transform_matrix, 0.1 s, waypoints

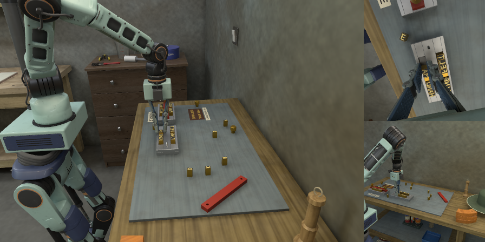R 425 -35 59, 0 1 -100, 100 0 0, 15. Base. Camera 460 -930 517, 5 90 -44, 100 -7 -3
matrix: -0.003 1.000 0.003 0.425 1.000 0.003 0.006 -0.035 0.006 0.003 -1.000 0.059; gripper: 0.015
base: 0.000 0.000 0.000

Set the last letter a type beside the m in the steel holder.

matrix: -0.003 1.000 0.003 0.425 1.000 0.003 0.006 -0.036 0.006 0.003 -1.000 0.058; gripper: 0.028
